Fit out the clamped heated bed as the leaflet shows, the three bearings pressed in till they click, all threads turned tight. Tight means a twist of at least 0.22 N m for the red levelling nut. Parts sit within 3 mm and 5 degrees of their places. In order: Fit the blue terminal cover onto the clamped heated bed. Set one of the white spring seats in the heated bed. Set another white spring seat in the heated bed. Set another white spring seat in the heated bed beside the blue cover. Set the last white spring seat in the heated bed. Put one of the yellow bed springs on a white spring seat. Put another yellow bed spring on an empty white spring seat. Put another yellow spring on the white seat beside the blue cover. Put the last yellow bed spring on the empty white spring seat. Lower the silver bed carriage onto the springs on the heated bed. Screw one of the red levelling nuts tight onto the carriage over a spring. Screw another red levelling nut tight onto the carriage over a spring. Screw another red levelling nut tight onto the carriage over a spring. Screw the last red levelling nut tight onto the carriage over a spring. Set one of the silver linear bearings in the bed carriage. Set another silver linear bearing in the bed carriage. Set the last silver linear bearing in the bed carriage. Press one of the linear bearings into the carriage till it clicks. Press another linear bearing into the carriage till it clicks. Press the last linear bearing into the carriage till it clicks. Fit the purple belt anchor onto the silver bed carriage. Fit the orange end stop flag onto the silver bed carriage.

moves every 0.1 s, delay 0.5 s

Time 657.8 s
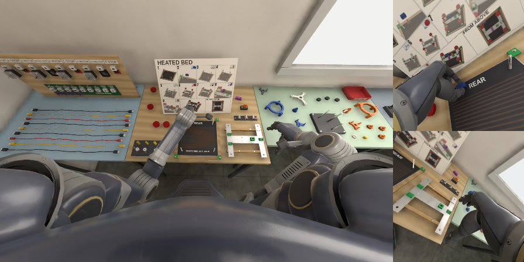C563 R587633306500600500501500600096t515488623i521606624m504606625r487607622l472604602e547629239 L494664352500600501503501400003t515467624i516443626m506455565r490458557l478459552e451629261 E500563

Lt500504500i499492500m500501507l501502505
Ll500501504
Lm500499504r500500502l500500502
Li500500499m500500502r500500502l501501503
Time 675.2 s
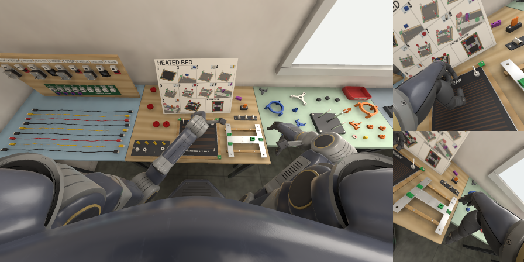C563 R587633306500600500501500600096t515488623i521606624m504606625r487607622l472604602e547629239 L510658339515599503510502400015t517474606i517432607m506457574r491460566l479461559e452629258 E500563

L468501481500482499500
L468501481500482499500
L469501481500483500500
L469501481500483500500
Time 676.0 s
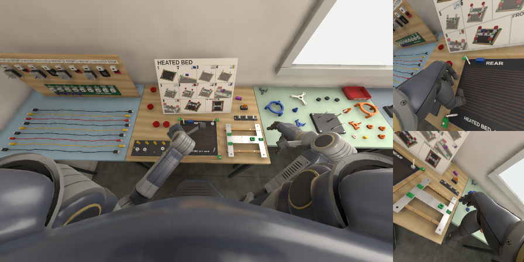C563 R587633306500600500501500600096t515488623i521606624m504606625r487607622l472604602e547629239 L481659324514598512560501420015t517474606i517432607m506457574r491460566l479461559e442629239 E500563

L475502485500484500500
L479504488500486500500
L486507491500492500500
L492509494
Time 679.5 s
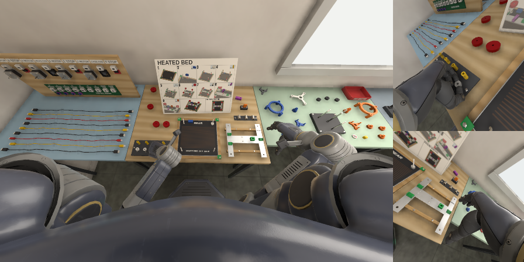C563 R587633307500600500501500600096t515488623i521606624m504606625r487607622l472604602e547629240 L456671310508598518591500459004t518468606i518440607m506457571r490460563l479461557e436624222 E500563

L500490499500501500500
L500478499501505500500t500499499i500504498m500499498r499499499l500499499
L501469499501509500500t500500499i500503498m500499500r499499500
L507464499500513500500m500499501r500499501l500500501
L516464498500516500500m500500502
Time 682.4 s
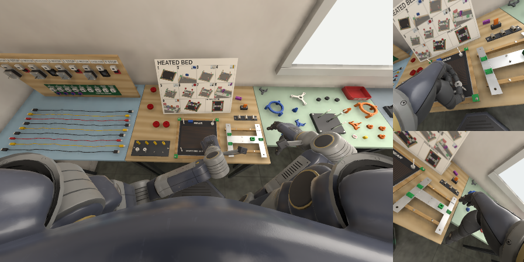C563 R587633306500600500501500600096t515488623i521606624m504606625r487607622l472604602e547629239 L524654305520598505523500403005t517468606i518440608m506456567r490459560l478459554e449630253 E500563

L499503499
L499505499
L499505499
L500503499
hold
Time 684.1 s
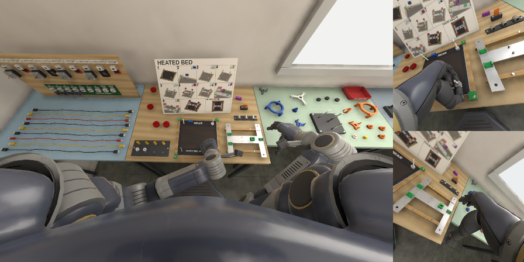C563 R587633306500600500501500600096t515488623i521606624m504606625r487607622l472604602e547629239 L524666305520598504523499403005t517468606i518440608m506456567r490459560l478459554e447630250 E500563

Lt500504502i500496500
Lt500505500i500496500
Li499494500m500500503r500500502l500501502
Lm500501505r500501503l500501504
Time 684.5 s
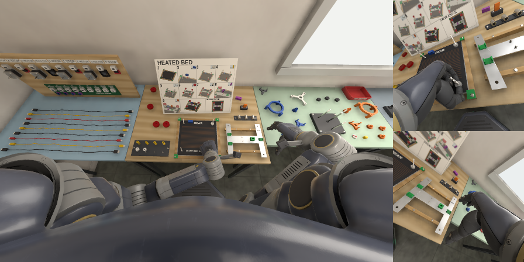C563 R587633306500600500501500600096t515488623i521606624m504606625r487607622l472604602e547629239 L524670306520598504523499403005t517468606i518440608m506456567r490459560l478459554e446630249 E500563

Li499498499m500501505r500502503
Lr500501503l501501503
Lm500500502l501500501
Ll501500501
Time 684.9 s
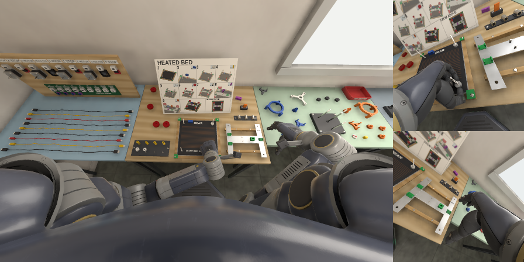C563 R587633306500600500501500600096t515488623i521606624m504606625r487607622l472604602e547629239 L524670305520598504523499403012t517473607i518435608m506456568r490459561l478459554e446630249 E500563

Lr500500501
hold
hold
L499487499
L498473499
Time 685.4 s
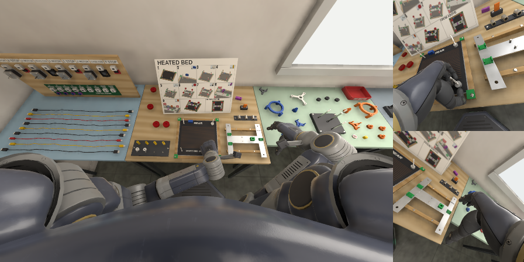C563 R587633306500600500501500600096t515488623i521606624m504606625r487607622l472604602e547629239 L524670305520598504523499403015t517474606i517432607m506457574r490460565l479461559e446630249 E500563

L492464499500499500500
L484462499500498500500
L467473500500498500500
L452487500500498500500
L445497500500498501500
L445503500500498501500
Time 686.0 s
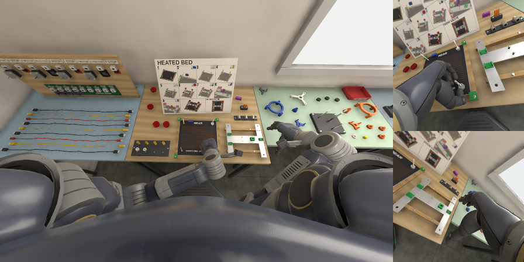C563 R587633306500600500501500600096t515488623i521606624m504606625r487607622l472604602e547629239 L524662305520598504523499403015t517474606i517432607m506457574r490460566l479461559e447630250 E500563

L445505500501498500500e476486455
L445505500501498500500e478483457
L445505500501498501500e484480460
L445504500500498501500e489479463
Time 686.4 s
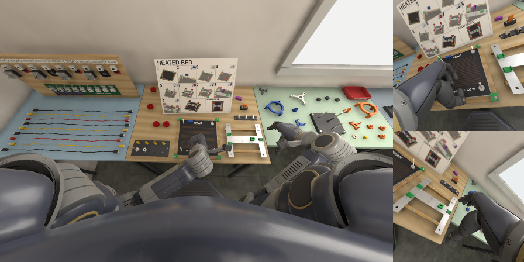C563 R587633306500600500501500600096t515488623i521606624m504606625r487607622l472604602e547629239 L507652306520598504526499403015t517474606i517432607m506457574r490460566l479461559e441629242 E500563

L446504500500498500500e492480468
L446505501501498500500e494482472
L445505501501497500500e494484478
L445505500e493485483
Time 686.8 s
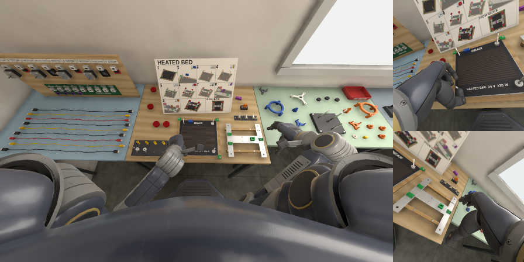C563 R587633307500600500501500600096t515488623i521606624m504606625r487607622l472604602e547629240 L483654307520598505529499404015t517474606i517432607m506457574r490460566l479461559e431623222 E500563

L446505500500498501500e491487488
L446505500500498501500e488488492
L447505500500498500500e485489495
L450507501501497500500e484490498
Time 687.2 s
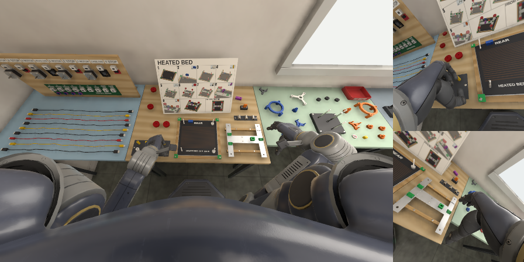C563 R587633307500600500501500600096t515488623i521606624m504606625r487607622l472604602e547629240 L459656308520598506532500405015t517474606i517432607m506457574r490460566l479461559e427615208 E500563

L465509501
L482510500
L494509499
L500508499
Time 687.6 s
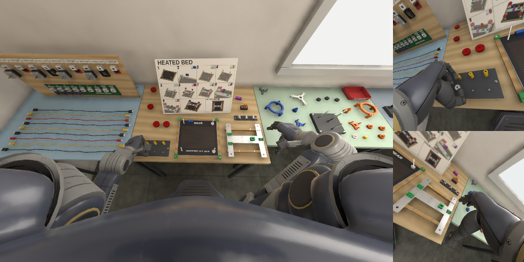C563 R587633307500600500501500600096t515488623i521606624m504606625r487607622l472604602e548629240 L435659308519598506534499406015t517474606i517432607m506457574r490460566l479461559e422609202 E500563

L501505499
hold
hold
hold
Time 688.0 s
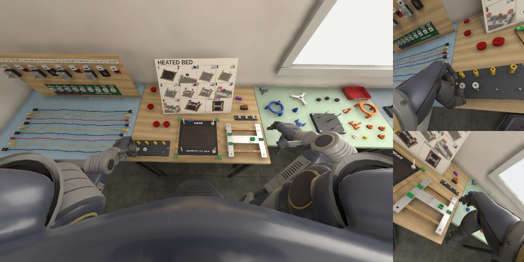C563 R587633307500600500501500600096t515488623i521606624m504606625r487607622l472604602e548629240 L422662309519598508536500407015t517474606i517432607m506457574r490460566l479461559e417606202 E500563

hold
L501507501
L501514503
L501515502
L501512500
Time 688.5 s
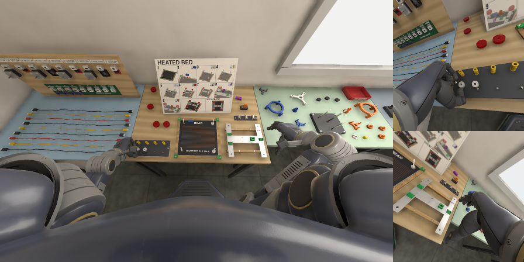C563 R587633307500600500501500600096t515488623i521606624m504606625r487607622l472604602e548629240 L422664309519598508536500407015t517474606i517432607m506457574r490460566l479461559e417606202 E500563

L500507499
hold
L500502500499500501500
Lt500497501i500504500
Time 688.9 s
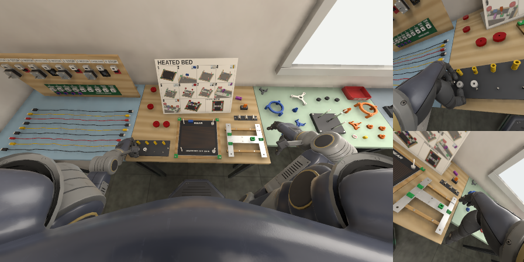C563 R587633307500600500501500600096t515488623i521606624m504606625r487607622l472604602e548629240 L422668310519598508536500407015t517474606i517432607m506457574r490460566l479461559e418607203 E500563

L500502500500500500500t500496501
Li500504501
L499502499i500505500
Lt500501500i501505500
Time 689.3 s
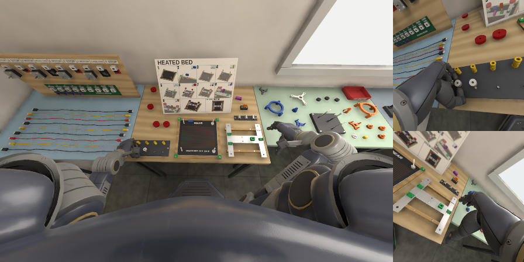C563 R587633307500600500501500600096t515488623i521606624m504606625r487607622l472604602e547629240 L422671310519598508536500407014t517474605i517432607m506457574r490460566l479461559e418608204 E500563

Lt500502500i501505500
Li501505500
Lt500499500i500500499
Lt500495500i500501499m500500498r500499498l500500498
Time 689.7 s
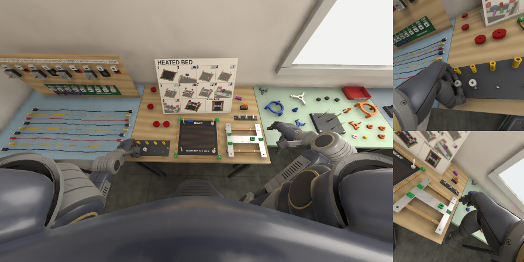C563 R587633307500600500501500600096t515488623i521606624m504606625r487607622l472604602e547629240 L422670310519598507536500407010t517471606i518436608m506457574r490460566l479461559e419608204 E500563

Lm500500497r500500497
Li500503499m500500497r500500497l500500497
Lm500500497r500500497
Li501504498m500500497r500500497l501499498
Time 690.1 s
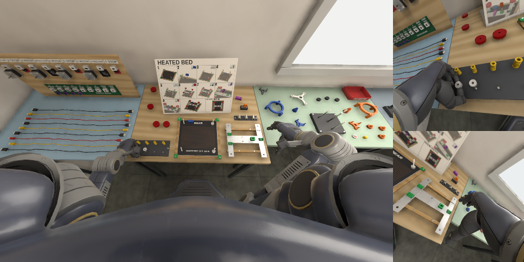C563 R587633307500600500501500600096t515488623i521606624m504606625r487607622l472604602e548629240 L422671310519598507536500407009t518473606i519441608m506457574r490460566l479461559e419608204 E500563

Lm500500497r500500497l501499498
hold
L499501500t499499499m500500497r500499498l500500498
L499497500
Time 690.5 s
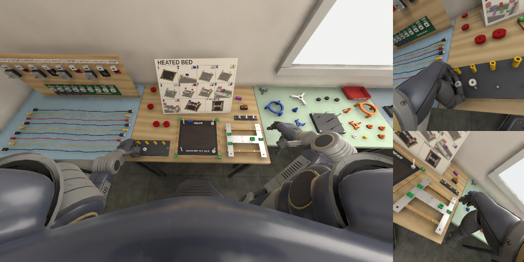C563 R587633307500600500501500600096t515488623i521606624m504606625r487607622l472604602e547629240 L422671310519598507536500407006t518469606i518440607m506457571r490460563l479461557e419608204 E500563

L500490500500498500500
L504478503500493500500m500499499r499499499l500499499
L512470506500488500500i500504499e522513504
L523472512500484500500t499500500i500503499m500499500e528521515
L532479520500482500500m500500501r500500501l500501501e529528528
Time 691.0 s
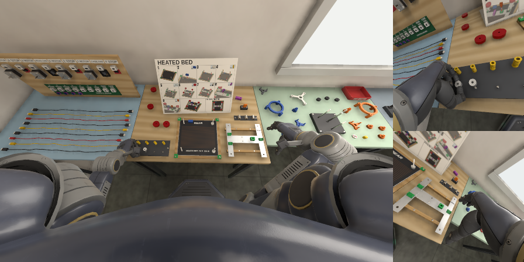C563 R587633307500600500501500600096t515488623i521606624m504606625r487607622l472604602e547629240 L422671310519598507536500407005t519469606i519440607m506457567r490460559l479460554e419608204 E500563

L539486526500482500500m500500502e524530539
L543491529500483500500t500497499i501504499m500500501e519527547
L544493530500483500500i501505498r500499500l501500500
L545494529500483500500m500500499r500499499l501499499
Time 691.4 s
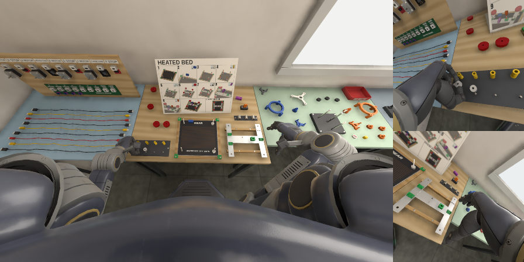C563 R587633307500600500501500600096t515488623i521606624m504606625r487607622l472604602e548629240 L425662311518598509545500411006t518469606i519440608m506456565r490459558l478459553e424611204 E500563

L545494528500483500500
L545493529500483500500m500500499
L545493529500483500500m500500499r500500499
L544494528500483500500
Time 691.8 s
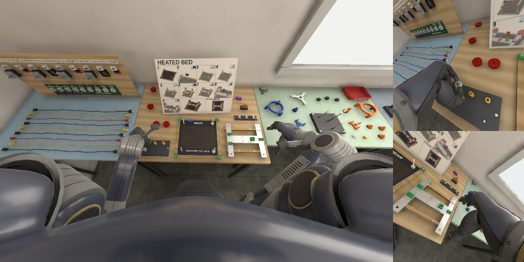C563 R587633307500600500501500600096t515488623i521606624m504606625r487607622l472604602e547629240 L441655322515598514568500426006t518469606i518440608m506456566r490459559l478460553e435623220 E500563

L540495525500483500500
L535497522500485499500
L524502515500491499500
L512506508
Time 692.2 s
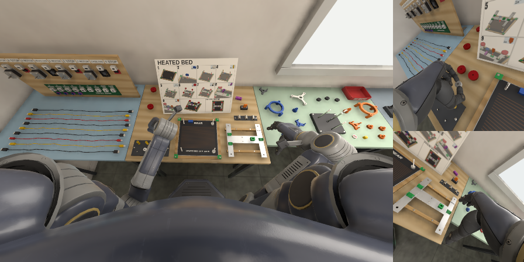C563 R587633306500600500501500600096t515488623i521606624m504606625r487607622l472604602e547629239 L461653335511598517584500446005t518468606i518440608m506456565r490458558l479459553e447630244 E500563

L504508502
L500508500t499499499i500504498
L499505499t499500499m500500501r500500501l500500501
Lm500500502r500500502l500501502
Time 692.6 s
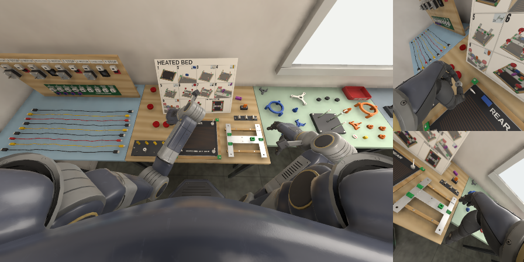C563 R587633306500600500501500600096t515488623i521606624m504606625r487607622l472604602e547629239 L479651346506598519595500470005t518468606i518440608m506456565r490458558l479459552e462626265 E500563

Lm500500503
hold
hold
L500500500499500500500
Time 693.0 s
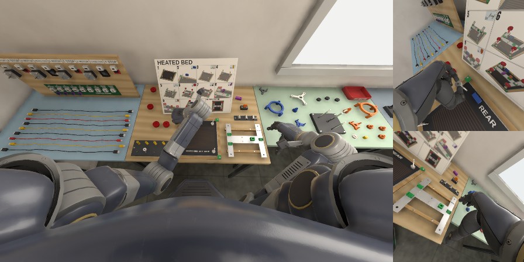C563 R587633306500600500501500600096t515488623i521606624m504606625r487607622l472604602e547629239 L482654349505598519596500472005t518468606i518440608m506456565r490458558l479459552e465625267 E500563

L502501500
L501502500
L500503500
L499504499
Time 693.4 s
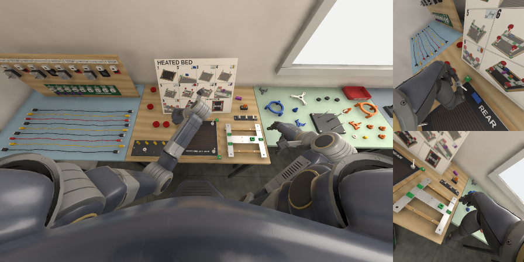C563 R587633306500600500501500600096t515488623i521606624m504606625r487607622l472604602e547629239 L482655349506598519596500472006t518469606i518440608m506456568r490458560l478460554e465625267 E500563

L499505499
hold
L500501499
hold
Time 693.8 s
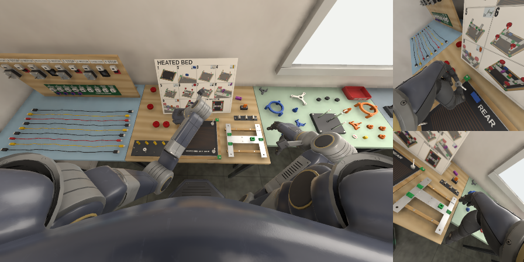C563 R587633306500600500501500600096t515488623i521606624m504606625r487607622l472604602e547629239 L483656349505598518596500472006t518469606i518440608m506456568r490458560l478460554e465625268 E500563

hold
hold
L500510499
L500521499
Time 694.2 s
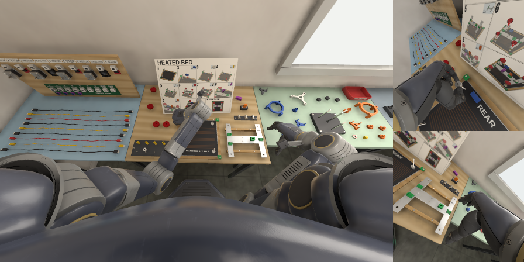C563 R587633306500600500501500600096t515488623i521606624m504606625r487607622l472604602e547629239 L483657349506598518596500472006t518469606i518440608m506456568r490458560l478460554e465625267 E500563

L499524499
L499522499
L500516499
L500509499i501503499r500501501
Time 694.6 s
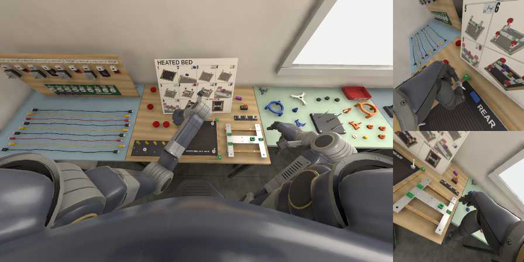C563 R587633306500600500501500600096t515488623i521606624m504606625r487607622l472604602e547629239 L483658349506598518596500472006t518469606i518440608m506456568r490458560l478460554e465625267 E500563

L500504499500500500500i500501500r500500501
Lt500501500i500499500r500499500
Lt500503500i500498500r500499499
Lt500504500i500497500
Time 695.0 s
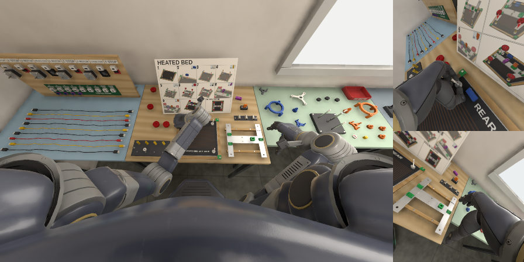C563 R587633306500600500501500600096t515488623i521606624m504606625r487607622l472604602e547629239 L483668349505598518596500472006t518469606i518440608m506456568r490458560l478460554e464626266 E500563

Lt499505500i499496500
Li499492500m500501503r500500502l500500502
Lm500501505
Lt500501501i499494500
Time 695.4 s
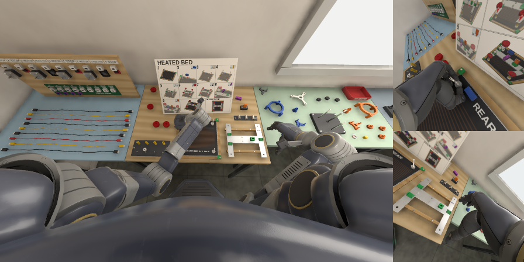C563 R587633306500600500501500600096t515488623i521606624m504606625r487607622l472604602e547629239 L483670349505598518596500472007t518470606i518439608m506456568r490458560l478460554e464626266 E500563

Lt500501501m500500503r500500502l500500502
Lm500500502r500502505l501501503
L499500499t500498499i500503499m500500501r500502503
Lm500500498r500501499l501500499
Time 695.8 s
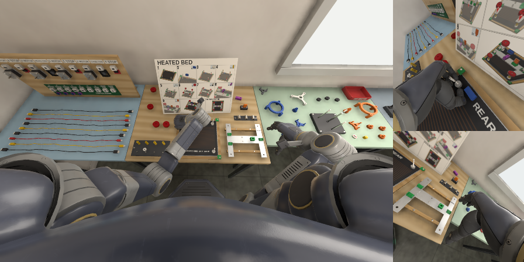C563 R587633306500600500501500600096t515488623i521606624m504606625r487607622l472604602e547629239 L483670349505598518596500472014t517474606i518435608m506456569r490458560l478460555e464626266 E500563

Lm500500497
Lt500499500i500502500m500500497r500500497l500500497
L499493499t500497499i500503499m500500497r500500497l500500498
L499481499t501495499i501505499m500500497r500500497l500500498
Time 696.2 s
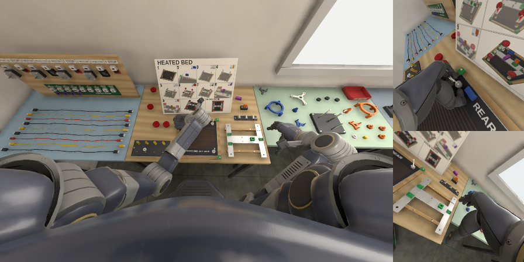C563 R587633306500600500501500600096t515488623i521606624m504606625r487607622l472604602e547629239 L483670349505598518596500472017t517475606i517429608m506457574r490459565l479461558e464626266 E500563

L495474495t500502501i500499501m500500504r500499503l500500503
L486473488500502500500
L474480479500503500500
L465491471500503500500r500500502l500500502
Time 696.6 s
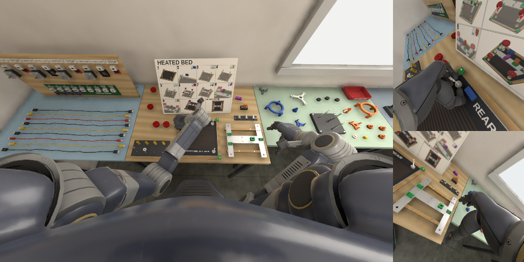C563 R587633306500600500501500600096t515488623i521606624m504606625r487607622l472604602e547629239 L483670349505598518596500472013t517473605i517433607m506457571r490459562l479461556e464626266 E500563

L460499467500503500500
L459501467500503500500r500501501
L459501467501503500500
L460502467501503500500
